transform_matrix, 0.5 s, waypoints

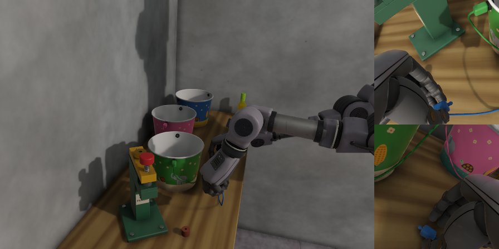R 686 -231 24, 3 5 -100, 85 -53 0, 26, tips 15 26 124, 22 67 126, 5 67 125, -11 40 66, -27 38 59. L 675 77 119, -24 -27 -93, -85 -40 33, 8, tips 15 -32 125, 21 -55 126, 5 -56 125, -12 -43 56, -28 -40 51. Base. Camera 678 787 627, 12 -90 -41, -99 -15 4
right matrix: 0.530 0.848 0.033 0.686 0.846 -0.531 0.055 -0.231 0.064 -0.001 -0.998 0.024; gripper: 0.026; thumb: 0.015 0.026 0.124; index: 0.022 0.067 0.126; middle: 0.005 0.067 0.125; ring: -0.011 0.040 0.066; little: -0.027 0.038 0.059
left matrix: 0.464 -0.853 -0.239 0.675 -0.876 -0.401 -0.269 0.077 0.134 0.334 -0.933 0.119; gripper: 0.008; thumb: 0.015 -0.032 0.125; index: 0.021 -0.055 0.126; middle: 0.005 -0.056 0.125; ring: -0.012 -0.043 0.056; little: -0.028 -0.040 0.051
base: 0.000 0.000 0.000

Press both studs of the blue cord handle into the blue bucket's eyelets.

right matrix: 0.530 0.848 0.035 0.686 0.846 -0.531 0.055 -0.230 0.066 0.000 -0.998 0.013; ring: -0.012 0.041 0.065
left matrix: 0.464 -0.853 -0.241 0.674 -0.876 -0.401 -0.269 0.077 0.133 0.335 -0.933 0.119; gripper: 0.000; thumb: 0.018 -0.056 0.116; index: 0.020 -0.043 0.121; middle: 0.005 -0.045 0.120; little: -0.027 -0.040 0.051
